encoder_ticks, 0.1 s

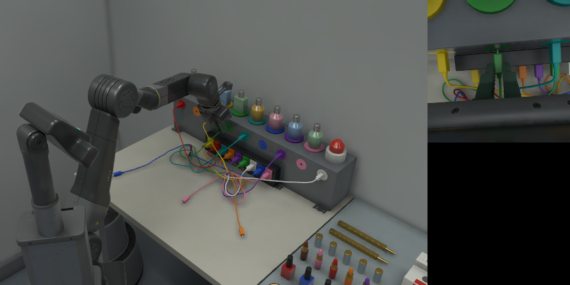R joints 43 36 63 -6 56 14, 487 -509 136, 25 -35 -90, -82 -58 0, 11. Torso joints 333. Base. Camera -969 -167 1068, 81 -18 -55, -20 -98 2
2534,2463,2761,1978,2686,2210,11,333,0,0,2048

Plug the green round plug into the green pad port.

2534,2466,2757,1978,2685,2210,0,333,0,0,2048
